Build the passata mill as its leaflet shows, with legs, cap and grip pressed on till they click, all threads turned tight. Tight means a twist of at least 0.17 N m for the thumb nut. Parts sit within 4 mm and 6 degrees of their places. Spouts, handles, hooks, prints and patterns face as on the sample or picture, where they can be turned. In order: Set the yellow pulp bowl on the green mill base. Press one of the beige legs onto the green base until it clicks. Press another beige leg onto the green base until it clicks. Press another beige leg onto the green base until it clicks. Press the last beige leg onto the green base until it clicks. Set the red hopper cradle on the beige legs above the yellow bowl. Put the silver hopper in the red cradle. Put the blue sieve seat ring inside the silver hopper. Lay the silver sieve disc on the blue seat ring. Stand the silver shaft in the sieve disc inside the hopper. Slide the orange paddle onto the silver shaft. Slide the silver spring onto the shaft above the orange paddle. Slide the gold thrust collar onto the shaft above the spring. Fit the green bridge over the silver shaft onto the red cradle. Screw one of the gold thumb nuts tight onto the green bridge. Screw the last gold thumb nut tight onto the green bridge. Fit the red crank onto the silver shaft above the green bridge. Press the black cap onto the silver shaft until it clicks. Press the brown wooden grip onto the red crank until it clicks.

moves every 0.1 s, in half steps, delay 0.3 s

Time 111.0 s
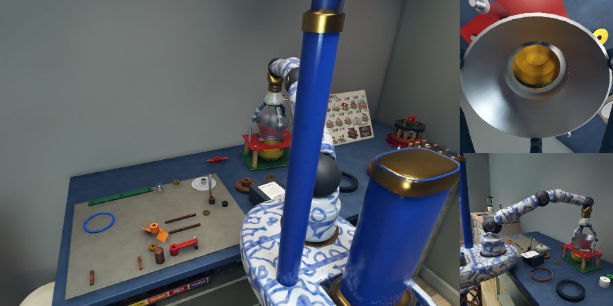C527 R552619561500600500426500432142t500409641i578544641m423544642e558552479

R496520498
R498516499
R501514498
R501514498
R500512500
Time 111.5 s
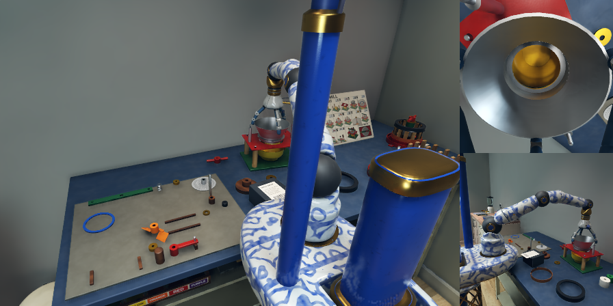C527 R551623560500600500426500432142t500409641i578544641m423544642e558553480

R500510500
Rt501536509m542474508
hold
hold
R500500500t500518507i478485509m521487508
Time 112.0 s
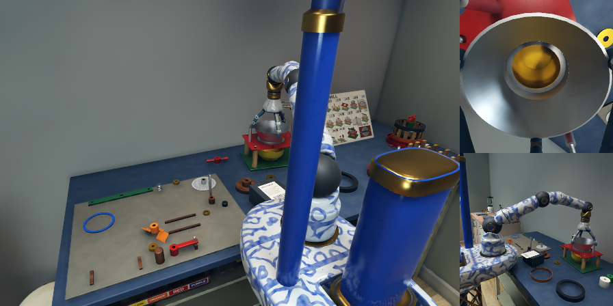C527 R551627560500600500426500432142t500409641i578544641m423544642e558553480

Rt500501500i500500501m500500501
Rt500499500i501500500m499500500
Rt500499499i501500499m499500499
Rt500499499i500500499m500500499
Rt500498498i501501498m499501498
Rt500491492i508505493m492505493
Rt500489491i512507490m488507491
Rt500493495i509505494m491505494
Rt500498499i503502498m497502498
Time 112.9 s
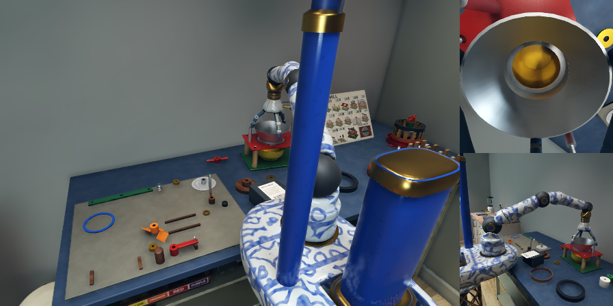C527 R551627560500600500426500432142t500406639i581546639m420546640e558553480

R500490500i500501500
R500470500t500501501
R501448498
R499428497
R498428499
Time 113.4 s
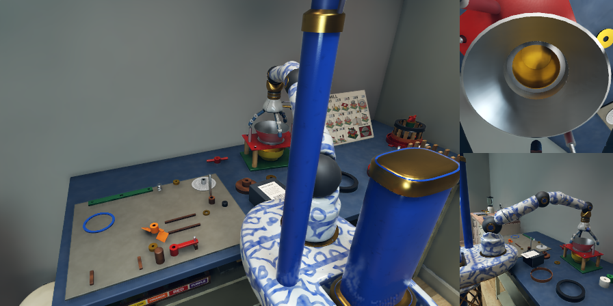C527 R552626560500600500426500432142t500397632i590552633m411551633e558553480

R500448500
R500472500
R500488500
hold
hold
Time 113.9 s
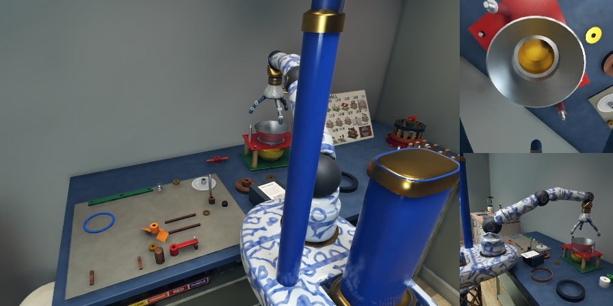C527 R551610560500600501426500432142t500398633i589552633m411551633e557552479

hold
hold
B500503500
B500511500
B500523500
B500534500
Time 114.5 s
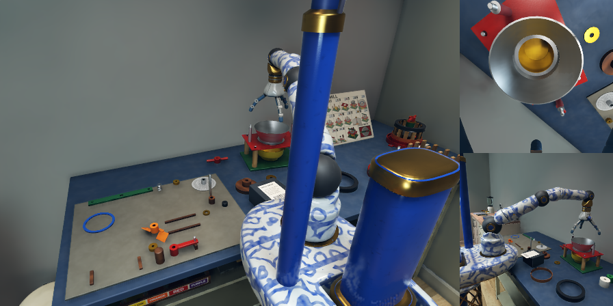C527 R551609560500600500426500432142t500398633i589552633m411551633e557552479

B500542500
B500547501
B499548501
B499546500
B500541500
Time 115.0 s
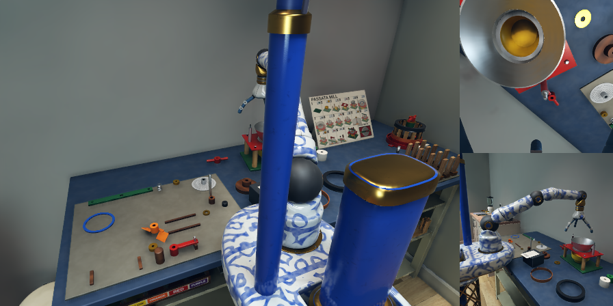C527 R536609554500600500426500432142t500398633i589552633m411551633e544552474

B500532500
B500522500
B500510500
hold
hold
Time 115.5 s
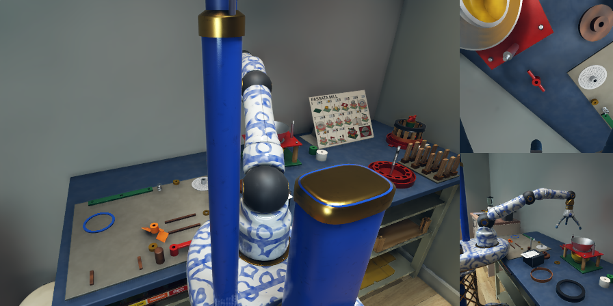C527 R515609545500600500426500432142t500398633i589552633m411551633e522552464

hold
hold
hold
hold
Ri500499500
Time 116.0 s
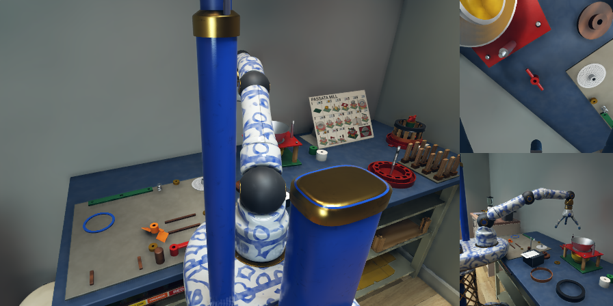C527 R514609545500600500426500432142t500398633i589552633m411551633e520552464

Rt500505504i496497504m504498504
Rt500511509i490494508m510495508
Rt500517512i485491511m515492511
Rt500516510i485492510m515492510
Rt500511506i490494507m510494507
hold
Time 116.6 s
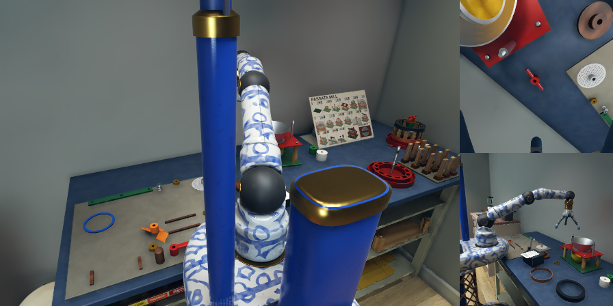C527 R514609545500600500426500432142t500404638i584548638m416548638e520552464

hold
hold
R486498488t500504500i496498500m504497500
R466498474t500510500i491495500m509495500
R446502457t500512500i490494500m510494500
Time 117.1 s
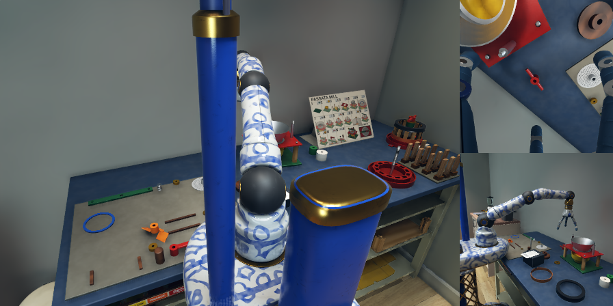C527 R514609545500600500426500432142t500418646i571541647m429541647e520552464

R430510444t500510500i490494500m509495500
R422516438t500507500i491495500m509495500
R422518438t500506500i490495500m509495500
R422520438t500505500i490495500m509495500
R421522435t500506500i490494500m509495500
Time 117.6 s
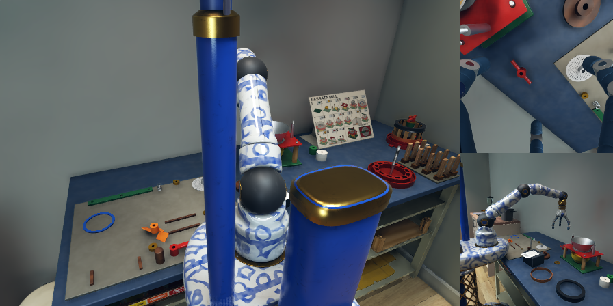C527 R501611534500600501426501432122t500431647i560534647m440535647e516541455

R420522437t500507500i490494500m509495500
R422522438t500508500i490494500m510494500
R422522438t500508500i490494498m510494500
R420524437t500508500i490494494m510494496
R420524437t500508500i490494490m510494492
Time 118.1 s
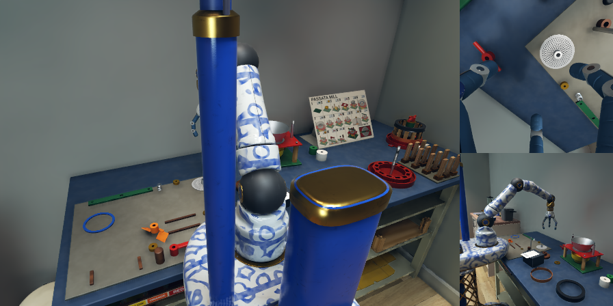C527 R478617516500600501426501432095t500441647i545526647m453527647e509531445

R422524438t500508500i489494488m510494488
R422524438t500510496i490494491m510494489
R422526438t500512491i491495495m510495493
R423526436t500512489i497498498m505497497
R421526435t500512489i497498499m502499499
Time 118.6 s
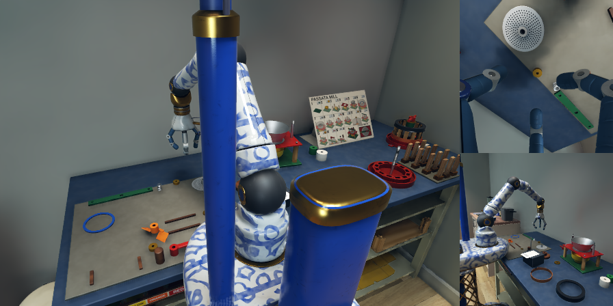C527 R456624498500600501426501432062t500453647i529517636m469518638e500528438

R422526438t500510493m503498499
R422528438t500508497i498499500
R424526438t500502502i497498499m503498499
R424526438499500502500t500502501i489493494m511493494
R422526438t500497499i500500501m501500500
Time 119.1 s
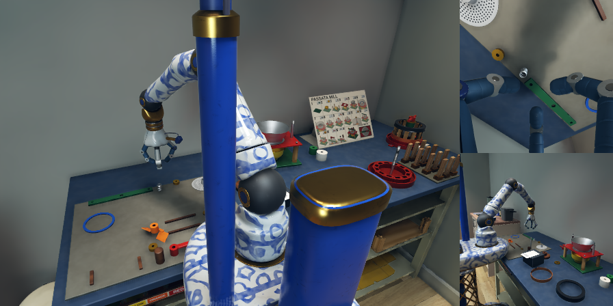C527 R434631481500600501427501432039t500471633i523513633m477514633e490529435

R423528436t500503498i501501501m500500501
R422528438t500502499i505503503m495503503
R424528438i503502501
R424530438
R425530437
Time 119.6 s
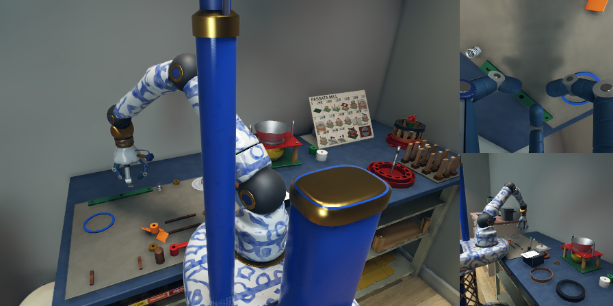C527 R413639463500600500426500432032t500473633i520511632m481511632e477535431

R423530436
R424532438
R428532443
R436530449
R456526464
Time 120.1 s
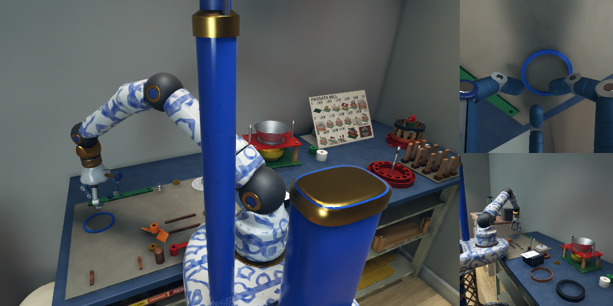C527 R391647446500600500427500432034t500475633i522512633m479512632e461545426

R473520477
R489510490
hold
hold
hold
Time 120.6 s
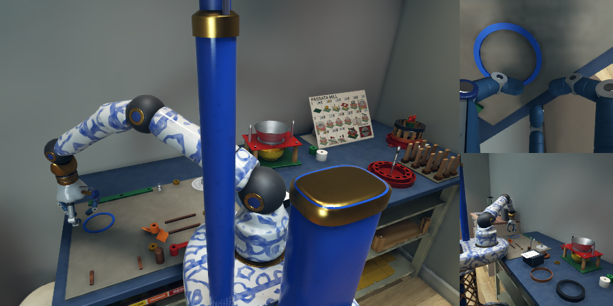C527 R378654435500600500427500432034t500475633i522512633m479512633e450558420

hold
hold
hold
R502498501
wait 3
R499514502
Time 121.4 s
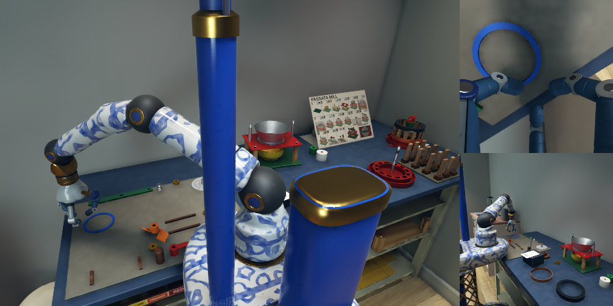C527 R378655435500600500427500432034t500475633i522512633m479512633e450557420

R499530502
R500542500
R501546498
R500536500
R500522500
R501516498
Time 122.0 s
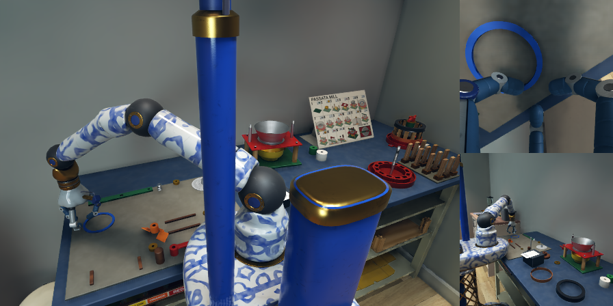C527 R378660436500600500427500432034t500475633i522512633m479512633e449561421

R500512500
hold
hold
R500502500
hold
